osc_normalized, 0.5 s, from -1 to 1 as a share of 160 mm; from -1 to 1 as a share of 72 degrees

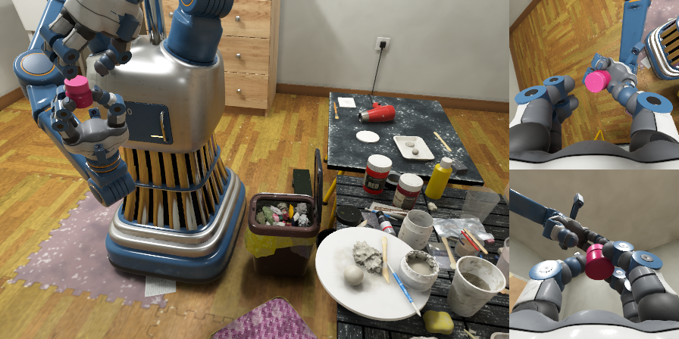R 528 121 537, 19 13 97, 57 -82 0, 18, tips 0 -19 114, 20 18 115, -21 23 117. L 532 145 603, 17 -57 -80, -89 26 -37, 44, tips 0 34 116, 15 -33 118, -15 -33 117. Camera 984 480 777, -80 -14 -59, -18 98 1

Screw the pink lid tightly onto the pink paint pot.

[0.000, 0.000, 0.000, 0.000, 0.000, 0.000, 0.94, 0.000, 0.000, 0.000, 0.000, 0.000, 0.000, 0.000, 0.000, 0.000, -0.013, 0.023, 0.021, -0.172, 0.208, 0.351, 0.23, 0.000, 0.000, 0.000, 0.000, 0.000, 0.000, 0.000, 0.000, 0.000]
